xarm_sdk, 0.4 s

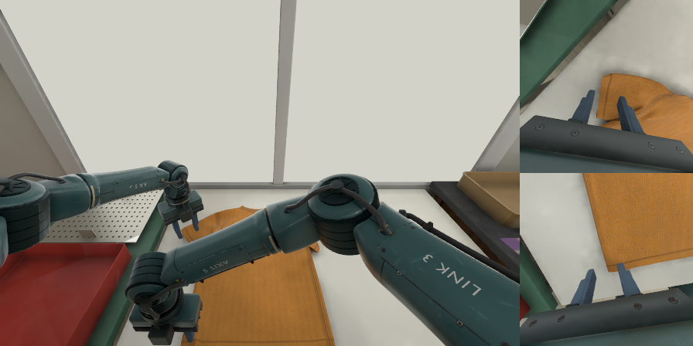R 310 167 818, -1 1 -100, 0 -100 -1, 39. L 586 220 817, -1 -1 -100, 58 -81 0, 41. Base. Head 0 35. Camera 117 0 1358, 82 0 -57, 0 -100 0
right.set_servo_cartesian([310.0, 167.2, 817.8, -179.3, 0.4, -0.2])
right.set_gripper_position(304)
left.set_servo_cartesian([586.1, 219.8, 816.6, 180.0, 0.5, 35.6])
left.set_gripper_position(318)
base.move(0.0, 0.0, 0.0)
head.move(-0.1, 35.0)

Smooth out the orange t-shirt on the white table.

right.set_servo_cartesian([310.6, 167.3, 810.8, -179.2, 0.2, -0.2])
left.set_servo_cartesian([585.1, 221.7, 809.1, 179.9, 0.4, 35.5])
base.move(0.2, 0.0, 0.0)
